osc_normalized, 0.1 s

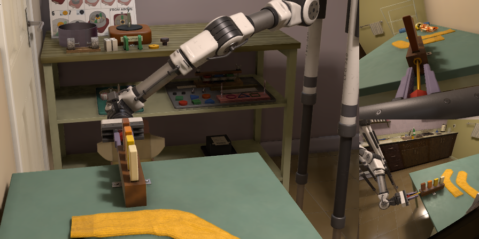R 848 422 872, 1 100 -9, 100 -1 0, 20. Base. Camera 929 1739 1445, -15 -92 -36, -99 17 -2

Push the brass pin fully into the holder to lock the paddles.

[0.000, 0.000, 0.000, 0.001, 0.003, 0.005, 0.37, 0.000, 0.000, 0.000]
